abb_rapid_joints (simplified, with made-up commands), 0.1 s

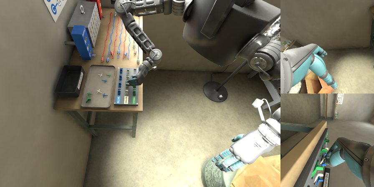R joints 73 50 -110 134 -14 -80 36, 482 -143 33, 73 -47 -50, 59 80 11, 0, tips 16 40 124, 17 52 126, 6 45 62, -10 43 55. L joints -11 70 33 133 69 -87 30, 423 394 187, 0 0 -100, -100 0 0, 96, tips 15 12 123, 21 -106 124, 4 -106 125, -13 -107 122. Torso joints 260. Camera 731 234 700, -35 -36 -87, -78 62 5
T_ROB_R: MoveAbsJ [73.0,49.5,-109.6,133.8,-13.9,-79.9,36.1], v10, fine, tool0;
T_ROB_R: g_MoveTo 0.0;
T_ROB_R: Set_thumb [15.5,39.8,124.1];
T_ROB_R: Set_index [16.9,52.5,125.6];
T_ROB_R: Set_middle [6.4,45.1,62.4];
T_ROB_R: Set_ring [-9.8,42.6,55.5];
T_ROB_L: MoveAbsJ [-11.2,70.1,33.0,132.5,68.9,-86.8,30.0], v10, fine, tool0;
T_ROB_L: g_MoveTo 96.0;
T_ROB_L: Set_thumb [15.0,12.0,123.1];
T_ROB_L: Set_index [21.1,-105.6,124.2];
T_ROB_L: Set_middle [4.0,-106.2,125.3];
T_ROB_L: Set_ring [-12.6,-106.9,121.5];
Set_torso [259.8];

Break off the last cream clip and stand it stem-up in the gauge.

T_ROB_R: MoveAbsJ [72.8,49.6,-109.8,133.3,-14.7,-79.6,36.2], v30, fine, tool0;
T_ROB_R: Set_thumb [18.5,48.4,120.4];
T_ROB_R: Set_index [17.8,44.4,123.1];
T_ROB_R: Set_middle [6.4,45.1,62.3];
T_ROB_R: Set_ring [-9.8,42.3,56.1];
